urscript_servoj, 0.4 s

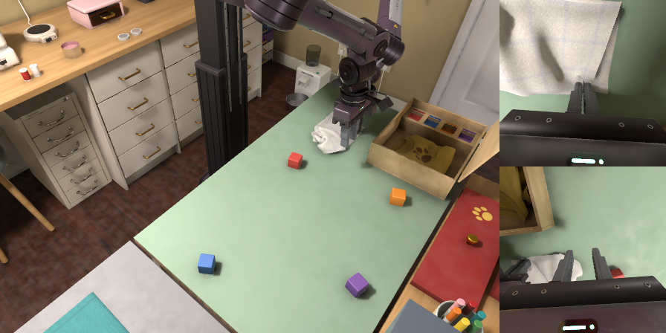R joints 89 26 -120 101 -58 -12 -13, 444 -106 112, 11 -1 -99, -7 -100 0, 30. L joints 57 23 -96 86 -64 -32 143, 406 61 15, 8 0 -100, 7 100 0, 3. Torso joints 852. Base. Camera 688 -844 759, -44 54 -72, 79 62 -1
servoj([1.5582, 0.4605, -2.0990, 1.7573, -1.0192, -0.2147, -0.2327]) # right
rq_move(185) # right
servoj([0.9984, 0.4084, -1.6828, 1.5009, -1.1181, -0.5603, 2.4979]) # left
rq_move(247) # left
set_torso([0.852])
set_base([0.000, 0.000, 0.0000])

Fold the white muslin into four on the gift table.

servoj([1.5588, 0.4585, -2.0976, 1.7570, -1.0209, -0.2141, -0.2308]) # right
servoj([1.0138, 0.4116, -1.6861, 1.5186, -1.1378, -0.5495, 2.4639]) # left
rq_move(255) # left
set_base([0.000, 0.000, 0.0003])
